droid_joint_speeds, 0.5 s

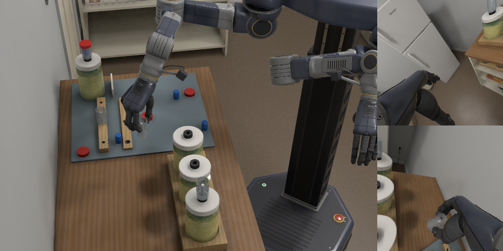R joints 58 95 -79 82 74 -69 31, 597 -329 1078, 0 0 -100, 100 -8 0, 26, tips 15 26 124, 23 67 125, 6 67 125, -10 43 56, -22 42 51. L joints -59 81 56 137 -78 -98 -51, 356 237 1085, 0 0 -100, -94 -34 0, 96, tips 15 12 123, 21 -106 124, 4 -106 125, -13 -107 122, -28 -104 102. Torso joints 588. Base. Camera 1526 430 2158, -62 -40 -67, -54 84 0

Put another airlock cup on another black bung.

[-0.50, 0.24, 0.00, -0.03, -0.01, -0.22, 0.48, 0.88, 0.000, 0.000, 0.000, 0.000, 0.000, 0.000, 0.000, 0.000, 0.000, 0.000, 0.000, 0.000, 0.000, 0.000, 0.000, 0.00, 0.01, -0.02, -0.01, -0.02, -0.01, 0.00, 0.00, 0.000, 0.000, 0.000, 0.000, 0.000, 0.000, 0.000, 0.000, 0.000, 0.000, 0.000, 0.000, 0.000, 0.000, 0.000, -0.004, 0.000, 0.000, 0.000]
